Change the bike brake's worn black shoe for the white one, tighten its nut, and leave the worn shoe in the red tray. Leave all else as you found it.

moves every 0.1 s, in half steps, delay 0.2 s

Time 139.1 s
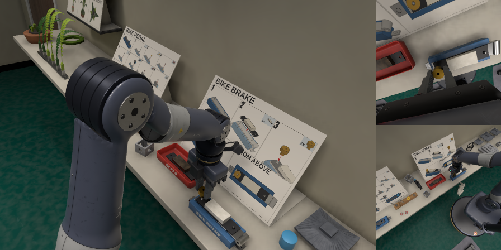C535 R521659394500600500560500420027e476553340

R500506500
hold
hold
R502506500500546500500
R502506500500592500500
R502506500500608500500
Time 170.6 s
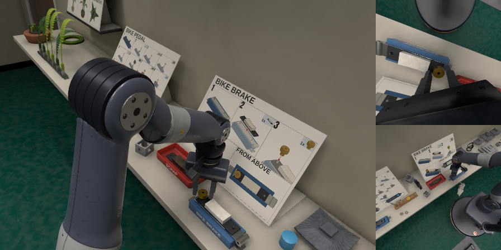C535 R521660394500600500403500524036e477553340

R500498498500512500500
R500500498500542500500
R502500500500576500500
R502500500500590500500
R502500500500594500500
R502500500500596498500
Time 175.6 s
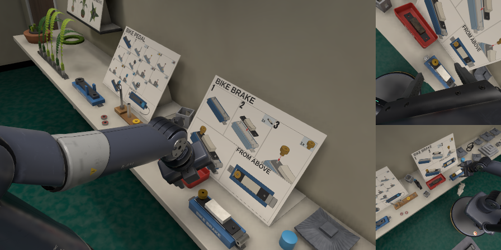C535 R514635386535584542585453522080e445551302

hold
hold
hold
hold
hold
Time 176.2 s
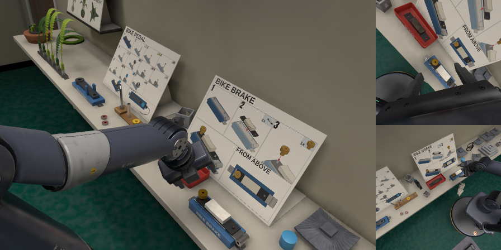C535 R514635386535584542585453522080e445551302

done
